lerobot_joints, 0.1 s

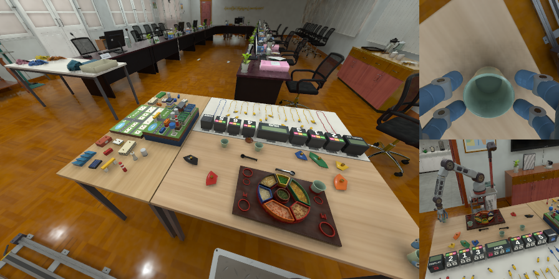R joints 60 52 101 0 27 150, 514 -488 39, 0 1 -100, -86 51 1, 55, tips 19 -36 147, 18 35 146, -18 35 147, -18 -35 147. Torso joints 496. Base. Head 15 42. Camera 246 212 674, 71 19 -67, 26 -97 0
{"j1.pos": 60.3, "j2.pos": 51.8, "j3.pos": 101.3, "j4.pos": 0.0, "j5.pos": 27.3, "j6.pos": 150.4, "grip.pos": 44, "thumb_x.pos": 18.7, "thumb_y.pos": -35.5, "thumb_z.pos": 147.0, "index_x.pos": 18.4, "index_y.pos": 35.3, "index_z.pos": 146.0, "middle_x.pos": -18.4, "middle_y.pos": 35.3, "middle_z.pos": 146.9, "ring_x.pos": -18.4, "ring_y.pos": -35.3, "ring_z.pos": 146.8, "t1.pos": 496.4, "forward.pos": 0.0, "left.pos": 0.0, "turn_left.pos": 0.0, "pan.pos": 15.1, "tilt.pos": 42.4}

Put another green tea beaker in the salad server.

{"j1.pos": 60.3, "j2.pos": 51.8, "j3.pos": 101.3, "j4.pos": 0.0, "j5.pos": 27.3, "j6.pos": 150.4, "grip.pos": 40, "thumb_x.pos": 18.7, "thumb_y.pos": -31.5, "thumb_z.pos": 147.0, "index_x.pos": 18.4, "index_y.pos": 32.3, "index_z.pos": 147.0, "middle_x.pos": -18.4, "middle_y.pos": 31.3, "middle_z.pos": 146.9, "ring_x.pos": -18.4, "ring_y.pos": -31.3, "ring_z.pos": 146.8, "t1.pos": 496.4, "forward.pos": 0.0, "left.pos": 0.2, "turn_left.pos": 0.0, "pan.pos": 15.2, "tilt.pos": 42.3}
